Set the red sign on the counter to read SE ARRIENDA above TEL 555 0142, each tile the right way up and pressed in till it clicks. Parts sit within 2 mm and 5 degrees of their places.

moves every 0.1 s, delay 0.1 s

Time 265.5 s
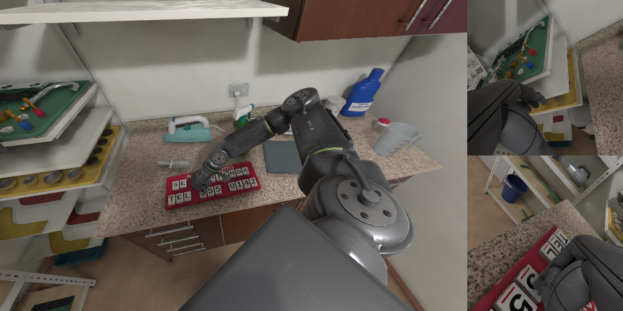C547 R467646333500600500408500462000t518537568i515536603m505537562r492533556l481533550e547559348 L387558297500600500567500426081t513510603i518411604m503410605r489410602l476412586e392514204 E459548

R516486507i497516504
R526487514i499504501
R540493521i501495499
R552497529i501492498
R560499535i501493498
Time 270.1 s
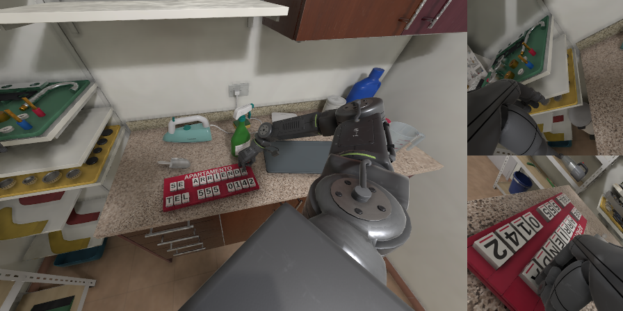C547 R513645363499600500408499462000t518537568i514544606m505537562r492533556l481533550e579559336 L387557297500600500567500426081t513510603i518411604m503410605r489410602l476412586e392514205 E459548

Ri497514502
Ri498513502
Ri498512502
Ri498511502
Ri498509502
hold
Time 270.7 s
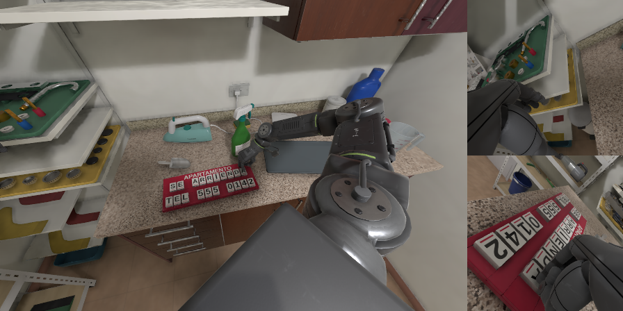C547 R513645363499600500408499462000t518537568i514546606m505537562r492533556l481533550e579559336 L387557297500600500567500426081t513510603i518411604m503410605r489410602l476412586e392514205 E459548

Ri498508502
Ri499507502
hold
hold
R504501501i499506501
R504488501
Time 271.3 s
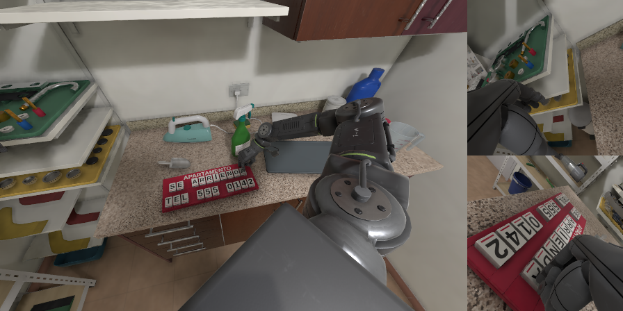C547 R513645363499600500408499462000t518537568i513546606m505537562r492533556l481533550e579559336 L387557297500600500567500426081t513510603i518411604m503410605r489410602l476412586e392514205 E459548

R503481500i499504500
R501476499i500497499
R500478496i501492498
R500479496
R499471498i501494499
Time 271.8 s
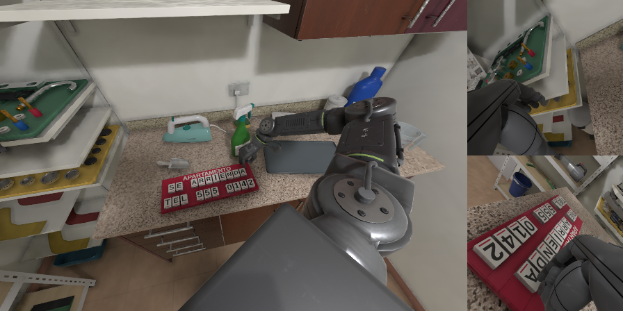C548 R514638361500600500408500462000t518537568i513548606m505537562r492533556l481533550e583557331 L387557296500600499567500426081t513510603i518411604m503410605r489410602l476412586e392514202 E459548

R499459500
R500449500i501496499
R501448499i500497499
R501462498
hold
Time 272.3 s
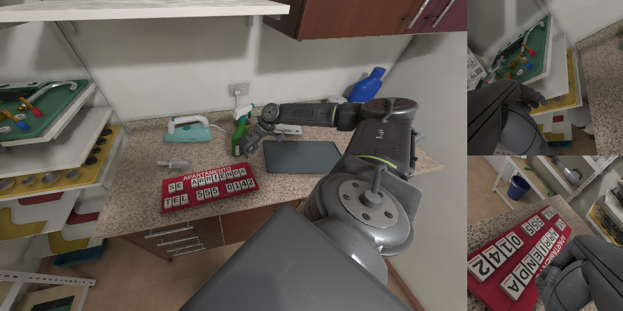C548 R514622361500600500408500462000t518537568i515540605m505537562r492533556l481533550e588555327 L387557296500600499567500426081t513510603i518411604m503410605r489410602l476412586e392514203 E459548

hold
hold
hold
hold
hold
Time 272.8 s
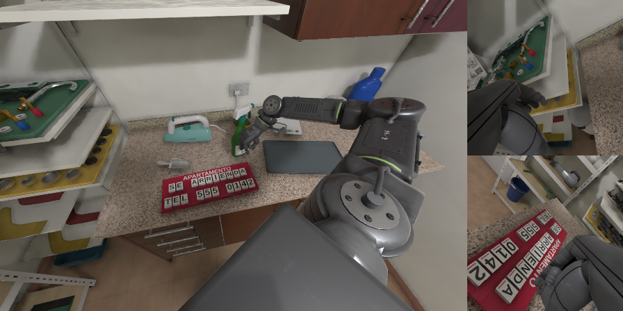C548 R514617361500600500408500462000t518537568i514540604m505537562r492533556l481533550e589554327 L387557296500600500567500426081t513510603i518411604m503410605r489410602l476412586e392514203 E459548

hold
R499499497
hold
hold
hold
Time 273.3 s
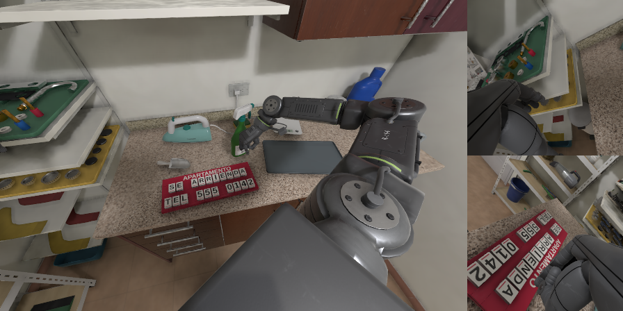C548 R514617361500600500408500462000t518537568i514540604m505537562r492533556l481533550e589554327 L387557296500600500567500426081t513510603i518411604m503410605r489410602l476412586e392514203 E459548

hold
Rt500501502i500503501m500500501
Rt499499515i499515503m500501510r500500504l500500501
Rt497484532i500528504m499508527r499501520l501498512
Rt496464534i501541500m498532540r498523542l499508532
Rt496456521i503532498m499550532r498546542l496536539
Ri504522496m500538516r499554524l494552524
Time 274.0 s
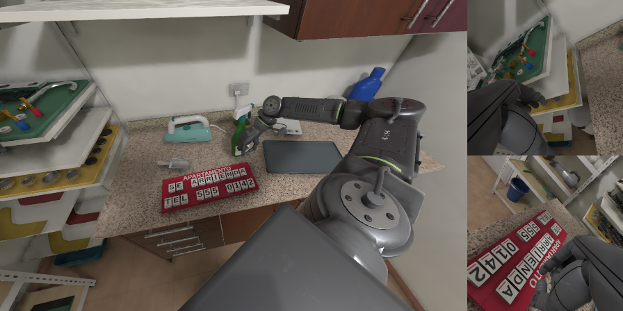C548 R513617361500600500408500462020t515524598i514567608m504545590r491535579l482530565e589554327 L387557296500600500567500426081t513510603i518411604m503410605r489410602l476412586e392514203 E459548

Rt499483498m500523501l496546504
Rm500510499r500516498l500520496
Rt500497499r500506498l501508497
Rl500505498
hold
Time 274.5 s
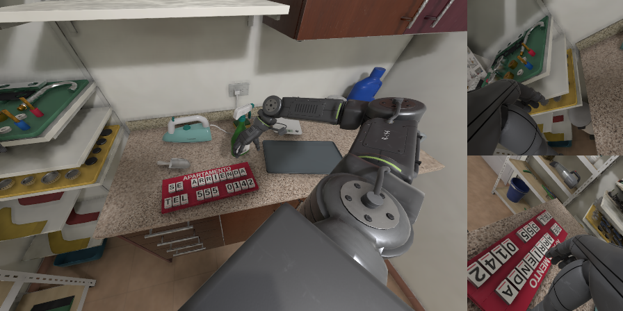C548 R513617361500600500408500462081t513490603i518589604m503589606r490589602l477584588e589554327 L387557296500600500567500426081t513510603i518411604m503410605r489410602l476412586e392514203 E459548

hold
hold
hold
hold
hold
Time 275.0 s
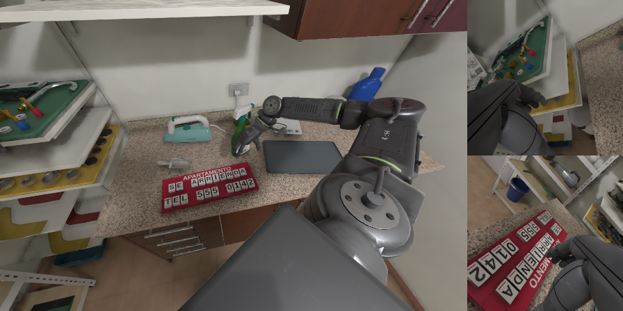C548 R513617361500600500408500462081t513490603i518589604m503589606r490590602l477586587e589554327 L387557296500600500567500426081t513510603i518411604m503410605r489410602l476412586e392514203 E459548

hold
hold
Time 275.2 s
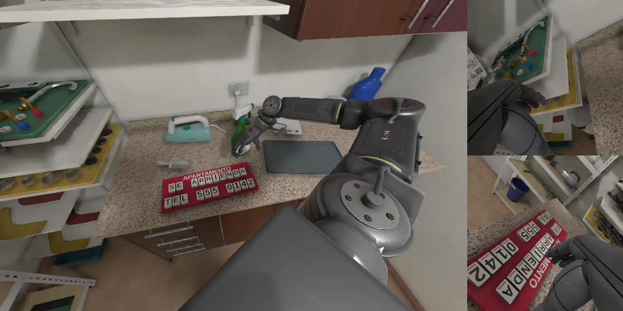C548 R513617361500600500408500462081t513490603i518589604m503589606r490590602l477587586e589554327 L387557296500600500567500426081t513510603i518411604m503410605r489410602l476412586e392514203 E459548

hold
hold
hold
hold
hold
hold
hold
R500499498
done
